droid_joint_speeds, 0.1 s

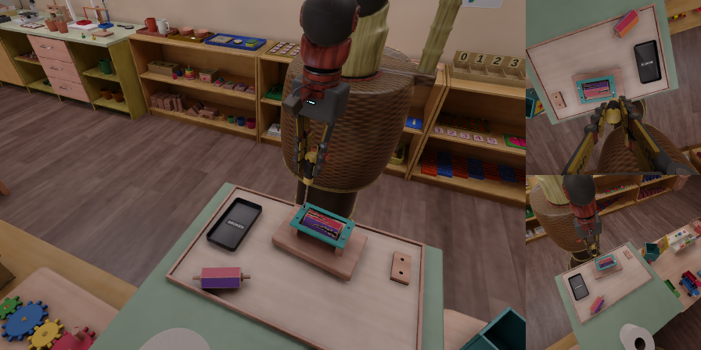R joints -5 -4 43 119 0 23 -164, 382 32 931, 0 0 -100, -19 -98 0, 24. Torso joints 272. Camera 853 170 1312, -67 -36 -65, -47 88 0

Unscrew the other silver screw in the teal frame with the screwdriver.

[0.00, -0.06, -0.05, 0.04, 0.00, 0.07, 0.26, 0.89, 0.000]
